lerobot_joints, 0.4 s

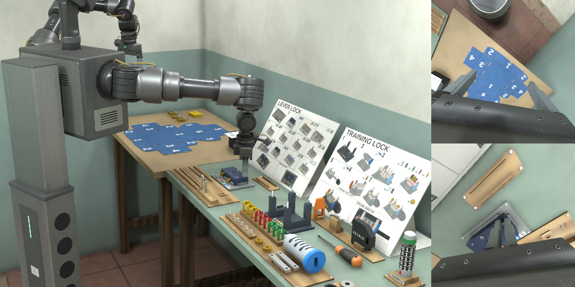R joints 83 48 -104 92 -71 -5 4, 515 -386 850, 1 0 -100, -78 -63 -1, 8. L joints 130 28 -127 90 -74 35 145, 562 292 1159, 0 0 -100, 0 100 0, 110. Torso joints 769. Base. Camera -1046 -1542 1609, 73 61 -31, 64 -77 0
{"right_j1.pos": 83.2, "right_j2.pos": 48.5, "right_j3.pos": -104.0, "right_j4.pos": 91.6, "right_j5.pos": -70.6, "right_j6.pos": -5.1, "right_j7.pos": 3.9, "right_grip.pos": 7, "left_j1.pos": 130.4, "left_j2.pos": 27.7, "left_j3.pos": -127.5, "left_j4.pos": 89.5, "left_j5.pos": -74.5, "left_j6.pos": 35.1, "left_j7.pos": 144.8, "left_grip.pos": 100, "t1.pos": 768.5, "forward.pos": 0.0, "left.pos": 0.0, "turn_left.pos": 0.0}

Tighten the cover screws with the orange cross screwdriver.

{"right_j1.pos": 80.8, "right_j2.pos": 48.3, "right_j3.pos": -100.1, "right_j4.pos": 90.4, "right_j5.pos": -72.9, "right_j6.pos": -6.1, "right_j7.pos": 54.1, "right_grip.pos": 0, "left_j1.pos": 130.2, "left_j2.pos": 27.8, "left_j3.pos": -127.5, "left_j4.pos": 89.5, "left_j5.pos": -74.3, "left_j6.pos": 35.0, "left_j7.pos": 144.8, "left_grip.pos": 100, "t1.pos": 769.9, "forward.pos": 0.0, "left.pos": 0.0, "turn_left.pos": 0.0}
